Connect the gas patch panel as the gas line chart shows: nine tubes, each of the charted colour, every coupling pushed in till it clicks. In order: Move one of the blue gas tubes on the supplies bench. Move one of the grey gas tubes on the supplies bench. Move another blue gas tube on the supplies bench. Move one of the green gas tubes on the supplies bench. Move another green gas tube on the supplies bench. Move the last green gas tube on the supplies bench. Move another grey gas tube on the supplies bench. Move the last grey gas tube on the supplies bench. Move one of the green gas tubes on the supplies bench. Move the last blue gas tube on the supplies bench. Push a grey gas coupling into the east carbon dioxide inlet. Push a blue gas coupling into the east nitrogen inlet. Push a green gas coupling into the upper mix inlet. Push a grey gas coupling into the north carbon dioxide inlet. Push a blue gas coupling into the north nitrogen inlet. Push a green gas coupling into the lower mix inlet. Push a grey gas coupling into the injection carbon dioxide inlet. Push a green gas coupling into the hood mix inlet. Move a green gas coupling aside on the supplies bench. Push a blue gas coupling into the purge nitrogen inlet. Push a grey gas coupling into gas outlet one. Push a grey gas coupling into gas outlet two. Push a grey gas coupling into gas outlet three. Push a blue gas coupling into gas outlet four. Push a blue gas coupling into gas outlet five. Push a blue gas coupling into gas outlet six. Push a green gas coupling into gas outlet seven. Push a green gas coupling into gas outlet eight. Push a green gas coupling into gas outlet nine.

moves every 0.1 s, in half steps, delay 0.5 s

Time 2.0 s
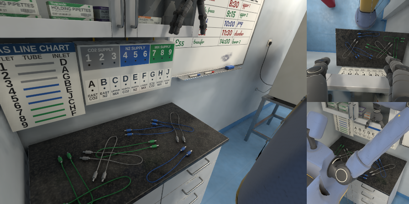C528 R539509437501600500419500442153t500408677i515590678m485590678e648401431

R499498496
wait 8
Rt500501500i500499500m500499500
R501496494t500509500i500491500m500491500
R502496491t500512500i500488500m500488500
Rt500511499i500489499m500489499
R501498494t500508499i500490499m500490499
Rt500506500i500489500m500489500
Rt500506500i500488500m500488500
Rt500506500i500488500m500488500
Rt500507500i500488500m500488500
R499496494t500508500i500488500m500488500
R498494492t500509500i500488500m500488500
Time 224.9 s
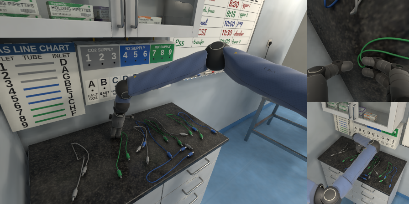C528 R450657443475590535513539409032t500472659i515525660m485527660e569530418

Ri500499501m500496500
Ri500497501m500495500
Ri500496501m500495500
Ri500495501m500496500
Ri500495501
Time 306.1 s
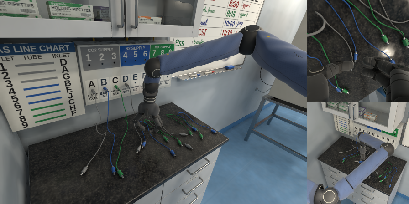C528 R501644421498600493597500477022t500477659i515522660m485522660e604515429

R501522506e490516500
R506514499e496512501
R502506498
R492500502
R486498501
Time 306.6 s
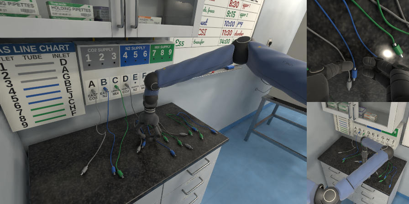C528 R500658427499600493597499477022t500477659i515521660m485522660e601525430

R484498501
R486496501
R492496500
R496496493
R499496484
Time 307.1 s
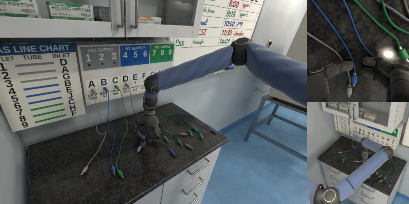C528 R499661428498600493597500477022t500477659i515522660m485522660e599526430

R498496478
R497496474
R498498470
R498498470
R499496474
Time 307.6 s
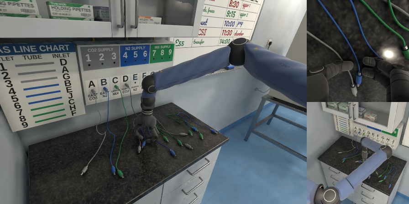C528 R497661427498600493597500477022t500477659i515521660m485522660e597526430

R500496480
R502498487
R503498493
hold
hold
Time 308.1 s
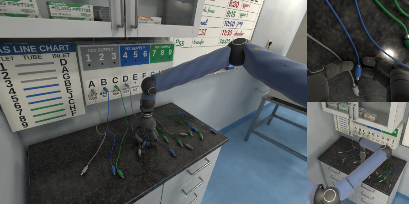C528 R496661421498600493597500477022t500477659i515521660m485522660e597526429

hold
R502498498500502500500
R504500497500504500500t500504500i500496500m500496500
Rt500505500i500495500m500495500
Rm500495500
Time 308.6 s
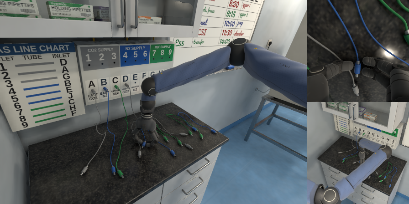C528 R496661419498600493597500477022t500477659i515521660m485522660e597526430

Rt500504500i500496501m500495500
Rt500499500i500496501m500499500
Ri500496501m500501500
Ri500495501
Ri500495500
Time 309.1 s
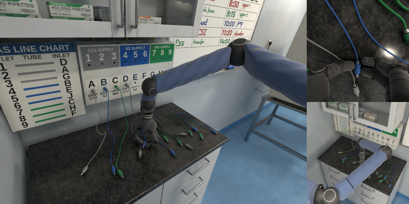C528 R497661419498600493597500475014t500481659i515517659m485518660e597527430

Ri500495500
Rt500505498i500498499m500497499
Rt500512494i500493496m500491496
Rt500518489i500488492m500485492
Rt500519489i500486492m500485492
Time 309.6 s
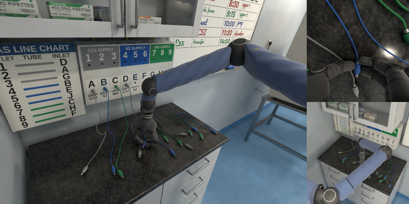C528 R497661419498600493597500475012t500480659i515511660m485517660e597527430

R502494498m500485492
R502488498
R500484498t500515491i500488493m500487494
R500482498t500513493i500489495m500489495
R502478498
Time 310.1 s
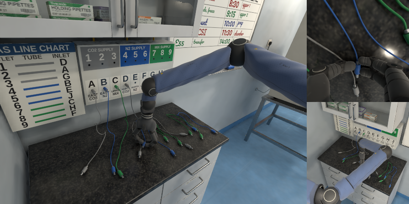C528 R497661419498600493597500475007t500484657i515510659m485515659e597527430

R502474498
R501480496
R499490496
hold
hold
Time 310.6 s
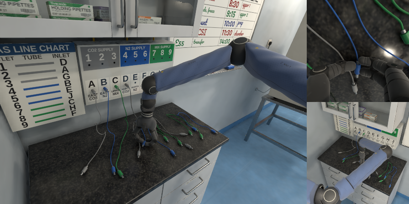C528 R497658419498600493597500475007t500484658i515510660m485515660e598525430

hold
R514480479
R525456462e523476501
R522416467e528456498
R507392482496506503500t500514492i500488494m500488494e530452496
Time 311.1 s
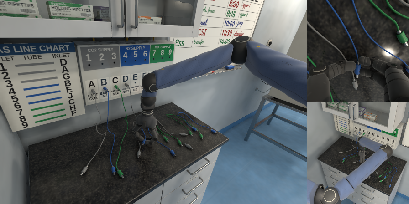C528 R497656419498600493597500475007t500484658i515510660m485515660e598524430

R488414492485530515500t500516490i500487492m500486493
R478454494471558526500t500518489i500485491m500485492
R479478498460570533500m500484492
R478476502455572532500
R482470504449570529500t500518488i500484491e619582521
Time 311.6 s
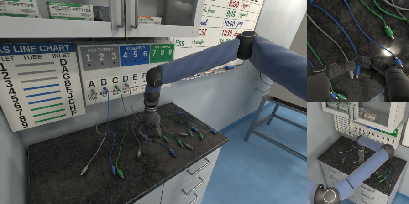C528 R500641414497600493597501474007t500484658i515510660m485515660e605516430

R484462503444568528500t500516490i500486493m500487493e619578512
R491456508440564525500
R499452515435560522500t500517489i500485491m500486492
R504446522430556516500
R512442526426552515500t500518489m500485492
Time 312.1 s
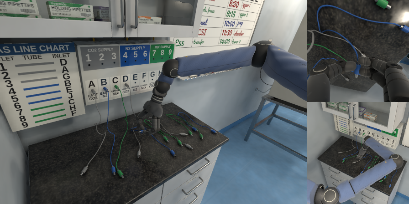C528 R494632413464589472565503424005t500485658i515510660m485514660e633531437

R514436530421548512500e589558488
R521432534418542511500
R525426544416536509500t500519488i500484490m500484491
R529426551416530507500
R524420567413522506500
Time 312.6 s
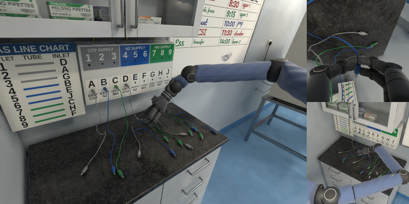C528 R492619417433561456520458411005t500485658i515509660m485514660e659549438

R514420577419516504500
R481432588444510503500e473530506
R449448590470504504500e432520516
R436464576e416512519
R445478562
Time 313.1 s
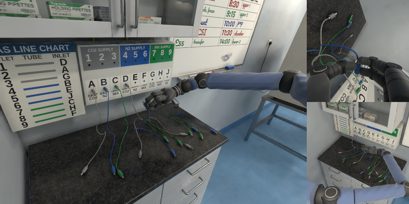C528 R497599430417523449500408460005t500485658i515510660m485514660e676560434

R464486544
R477490529
Rt500517489i500485491m500485492
R496496501500502500500t500514492i500487493m500488494
Ri500488493
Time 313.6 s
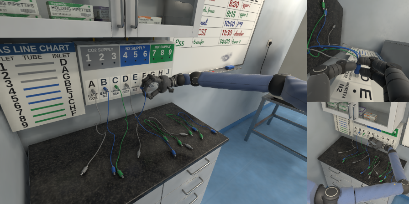C528 R487588451415508447499401486005t500485658i515510660m485514660e663563437

hold
hold
hold
hold
hold
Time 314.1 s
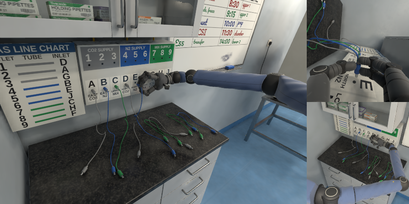C528 R484587455415508448500401486005t500485659i515510661m485514660e659564437

hold
R502496508495502497500
R502496518491502494500
R497496517493500493500
R491496506
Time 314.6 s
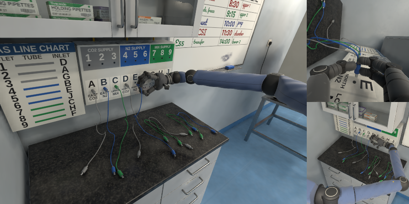C528 R484587455415508448499401486005t500485659i515510661m485514660e659564437

R490496500500500500500
R492498500
R494496499
R494494499
R496496501
R496496503t500515491i500487492m500487493
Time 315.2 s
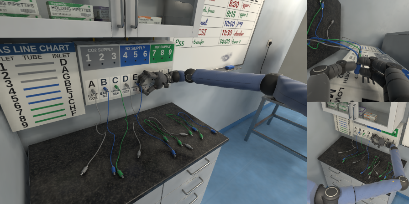C528 R482587458415509448496401490005t500485659i515510661m485514660e656564437

R496496503
R497496505i500486492
Rt500517489i500485491m500485492
Rt500519488i500483490m500484491
hold
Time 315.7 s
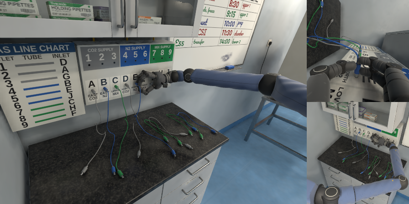C528 R481587459415508449496401490005t500485659i515510661m485514660e655564438

hold
R496496503m500483491
R495496505
R492496510
R490496512
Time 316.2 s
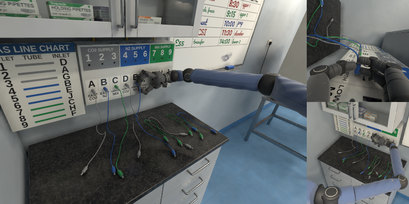C528 R481587460415508448496401490005t500485659i515510661m485514660e654564438

R491496514
R489498517
hold
hold
hold
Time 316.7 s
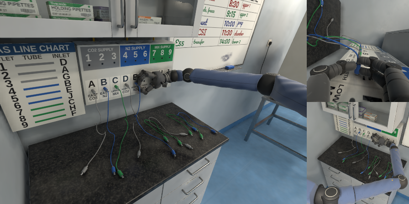C528 R480587460415508448496401491005t500485659i515510661m485514660e653564438

hold
hold
R495496503
R496496501t500513491i500490493m500489493
R498498500t500501497i500502497m500499497
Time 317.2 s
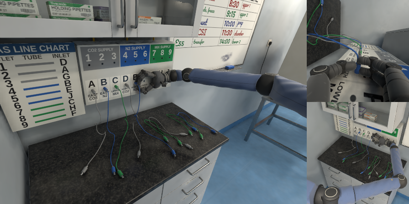C528 R480587462415508448496401491005t500485659i515510661m485514661e651564438

R500496500t500493501i500511499m500507499
R500496500t500491501i500512500m500507500
R504496497t500491502i500511501m500507501
R516494499t500497500i500504501m500506501
R529494502m500505501
R546498497i500499500m500501500
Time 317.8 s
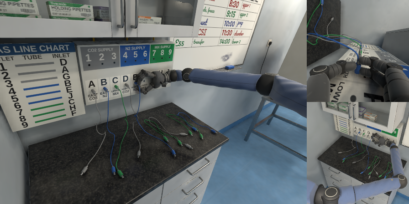C528 R480587462415508449496401490009t500484658i515513659m485516659e652564438

R560500484m500499500
R574502462m500498500e575496487
R579508439504498501500e586492482
R571522416527496505500e584480481
R554536405553492508500
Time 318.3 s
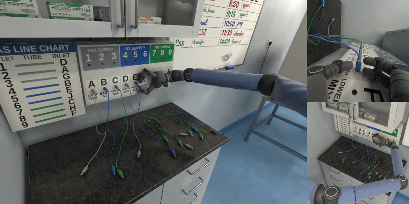C528 R485588463415508449496401490024t500477659i515522660m485524660e657564437

R531542410571484508500
R515546423581478508500
R505544436583472507500
R507544443583468507500
R508542449583462505500
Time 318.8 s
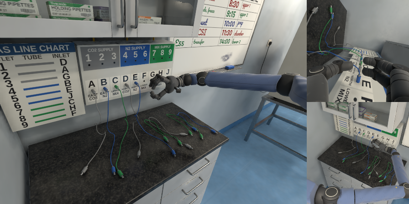C528 R503593447415515450500404472023t500477659i515522660m485522660e679560433

R510542451584458503500e467458507
R511540455582452502500e462454512
R516538460580446500500e457450511
R521536465575440497500e451452512
R525532470573436495500e443454510
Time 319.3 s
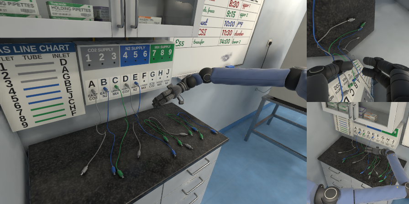C528 R507606431424543451523447418023t500477659i515522660m485522660e679551433

R529530474568432492500e438446509
R534528477563428489500
R539524482560426484500
R542520485556424482500
R545516489549420480500e418434498
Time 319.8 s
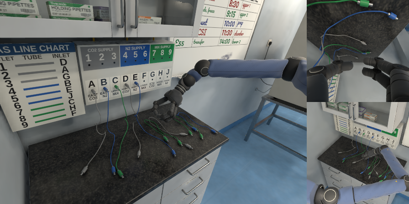C528 R513618422445573459566508425023t500477659i515522660m485522660e669540435

R547516492544418475500
R544516495538422474500
R540520498529432474500
R532524497520448478500
R520530498513466485500e448484496
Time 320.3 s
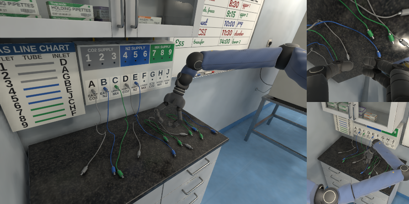C528 R524625419475594476597523492023t500477659i515522660m485522660e654525436

R510526498506484491500
hold
hold
R499496496502500500500
hold
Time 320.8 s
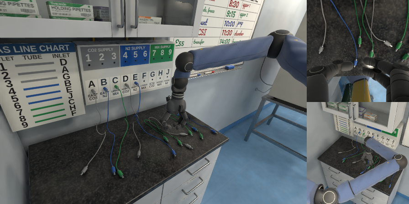C528 R535632420502600492588502547023t500477659i515522660m485522660e637515434

hold
R493508507
R486522523498500500500
R477544537496502499500
R471560549
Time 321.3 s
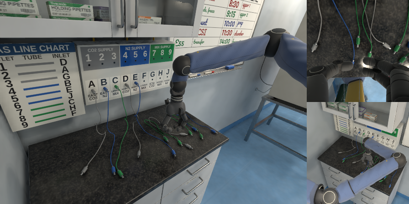C528 R535634420504600494587500549023t500477659i515522660m485522660e635514434

R473574546498502498500
R479576535e460536504
R488566521
R494550509
R498534500
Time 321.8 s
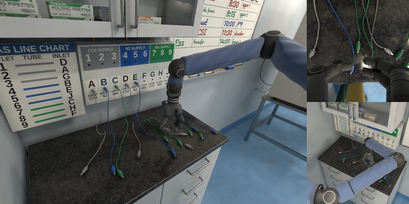C528 R530642428505600492587500549023t500477659i515522660m485522660e629519435

R500520500
R500510498
hold
hold
hold
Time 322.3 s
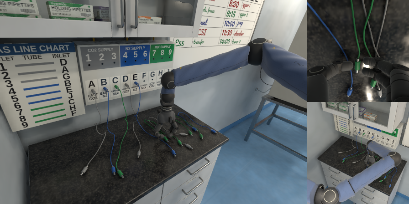C528 R527659433505599491588500548023t500477659i515522660m485522660e622526435

R502496498
R503496495t500504500i500496500m500496500
Rt500505500i500495500m500495500
Ri500495500m500495500
Rt500504500i500495500m500495500
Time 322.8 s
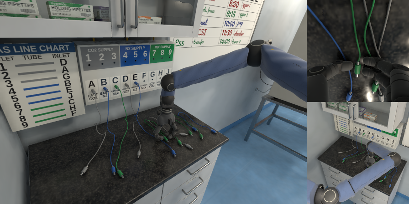C528 R527660433505599491588500548023t500477659i515522660m485522660e621527435

Rt500503500i500495500m500495500
Rt500503500i500495500m500495500
Rt500498500i500495500m500500499
Ri500494499m500501499
Rt500504497i500497498m500497498
